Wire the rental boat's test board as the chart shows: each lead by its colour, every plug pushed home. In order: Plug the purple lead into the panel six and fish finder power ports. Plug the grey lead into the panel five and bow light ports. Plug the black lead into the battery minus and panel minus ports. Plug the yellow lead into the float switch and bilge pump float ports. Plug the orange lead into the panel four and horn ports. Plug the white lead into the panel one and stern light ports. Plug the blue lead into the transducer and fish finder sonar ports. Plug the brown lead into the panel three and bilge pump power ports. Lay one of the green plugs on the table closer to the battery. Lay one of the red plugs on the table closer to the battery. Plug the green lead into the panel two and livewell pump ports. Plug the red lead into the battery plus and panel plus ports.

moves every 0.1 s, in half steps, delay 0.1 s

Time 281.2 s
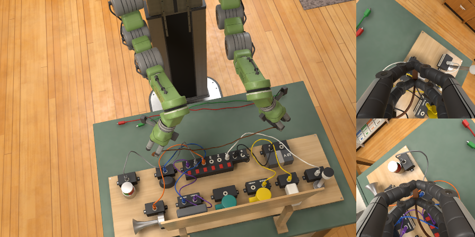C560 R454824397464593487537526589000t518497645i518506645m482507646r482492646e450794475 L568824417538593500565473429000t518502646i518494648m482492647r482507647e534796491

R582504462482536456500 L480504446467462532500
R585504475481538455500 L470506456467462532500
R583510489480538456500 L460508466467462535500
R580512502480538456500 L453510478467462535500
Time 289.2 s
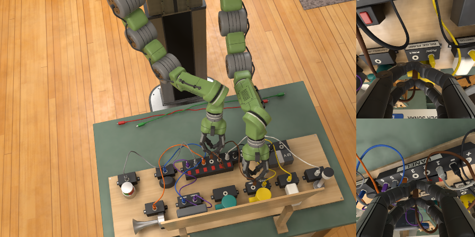C560 R505846406492590458599500483000t518497645i518506645m482508646r482492646e463820487 L543847378500589454600500501000t518502646i518494648m482492647r482507647e535813480

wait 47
R500502503 L497500503
R500516503498502499500 L497514503
R497530503 L499528502
R497534503 L499530502
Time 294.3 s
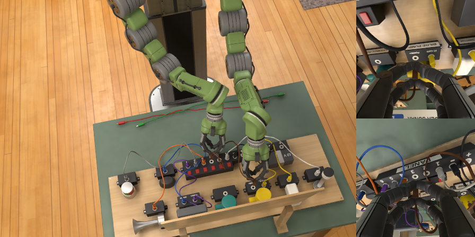C560 R505848406493590458599500483000t518497645i518506645m482508646r482492646e463821487 L542848378500589454600500501000t518502646i518494648m482492647r482507647e534814481

R499528502 L499526502500500500500
R499522502 L497522503
R499518502 L499518502
R499518502 L499518502
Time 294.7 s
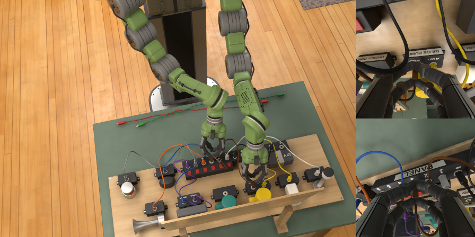C560 R505855406492590458598500482000t518497645i518506645m482508646r482492646e462824488 L542854378500589455600500501000t518502646i518494648m482492647r482507647e534815482

R499522502 L500524503
R499528502 L499530502
R500532500 L499532502
R498530499 L499532502
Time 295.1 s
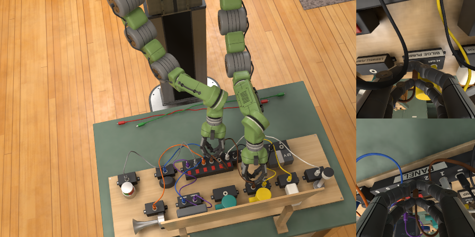C560 R505856407493589456598499482000t518497645i518506645m482508646r482492646e462824489 L542856378500588453600500501000t518502646i518494648m482492647r482507646e534816482

L500522500
R499512502 L499514502
R499504502 L499506502
L499504502
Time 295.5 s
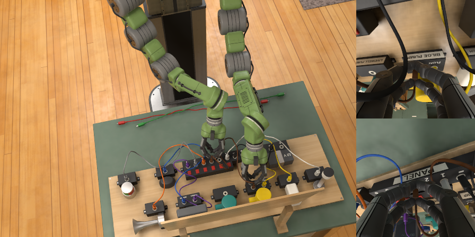C560 R505857407493589456598499482000t518497645i518506645m482508646r482492646e462825489 L542857378500588453600500501000t518502646i518494648m482492647r482507647e534816482

R499504502 L499504502
R499504502
hold
hold
hold
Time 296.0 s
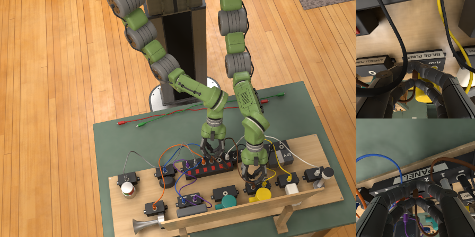C560 R505857406492590457598500482000t518497645i518506645m482507646r482492646e462824489 L542857378500589454600500501000t518502646i518494648m482492647r482507647e534816482

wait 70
Rt500530478i500457465m500455463r500545463 Lt500468476i500547459m500547461r500455462
Rt500520487i500468478m500466477r500534477 Lt500478485i500536474m500536475r500466476
Rt500501497i500492494m500490493r500511493 Lt500498496i500511492m500512492r500490493
Rt500489501i500508501m500506500r500494500 Lt500512500i500492499m500494499r500507500
Rt500489501i500510501m500509500r500492500 Lt500511500i500490499m500492499r500510500
Rt500492502m500509501r500491501 Lt500509501m500491501r500510501
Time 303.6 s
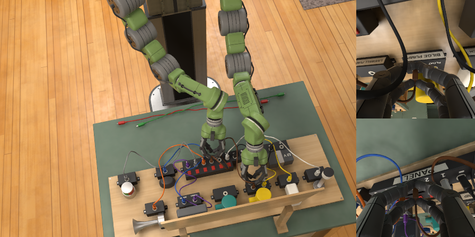C560 R505857406493590457598500482001t518491645i518508645m482510645r482490645e462824489 L542857378500589454600500501001t518509645i518492646m482490646r482509645e534816482

Rm500506501r500492501 Li500494501m500492501
Rm500502501r500498501 Lr500502501
R499494504m500499500 L499494504
R500488513m500499500r500502500 L500486513
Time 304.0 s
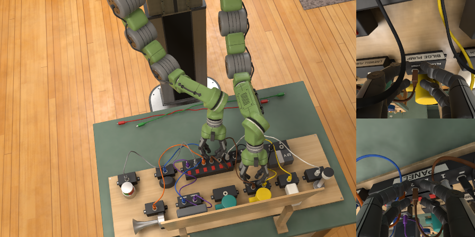C560 R505858406493590457598500482015t518485647i518515646m482517647r482482647e462825489 L542858378500589455600500501015t518516646i518484647m482482646r482516647e534816482

R502476523 L499476523
R502458531502496501500 L500458531503504497500m500500501r500499499
R503442534505488504500 L500442534506508492500m500502500
R498440530509470511500 L501438530516520485500m500503500
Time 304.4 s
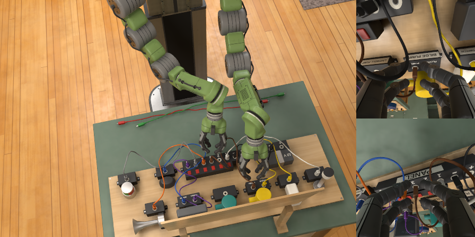C560 R506851411493590458599500485015t518485647i518515646m482516647r482484647e462824491 L543851383500589455600499499015t518516646i518484647m482481647r482516647e534817484

R492446522514452517500 L503442521524532478500
R486448517516446521500 L507444519528536474500
R477450517516446521500 L510446525529538472500m500501500
R462450520517446520500 L514448539529538472500
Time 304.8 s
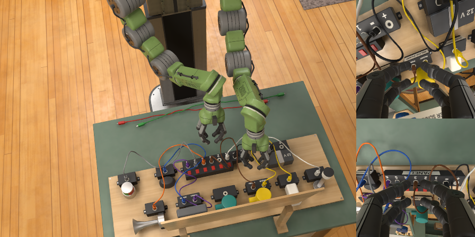C560 R504839416495593464597512519015t518485647i518515646m482516647r482484647e462819490 L544839388507595469596485475015t518516646i518484647m482484647r482515646e534810480

R442454524517444520500 L523450554528536474500
R420462529517446520500 L536458575528536474500
R402470532514448520500 L544468593528536474500
R389480534513452519500 L548480601526532475500
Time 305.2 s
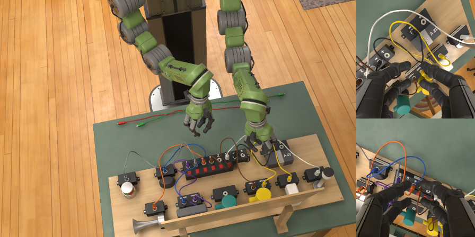C560 R490831421495596473579520557015t518485647i518515646m482516647r482484647e456811491 L551830401519597484581475447015t518516646i518484647m482484647r482515646e533803480

R385490536514458517500 L549490605522528477500
R384498535514462517500 L548500610523526480500
R387504537513462516500 L547506611523526480500
R391508538513462516500 L544512611523524480500
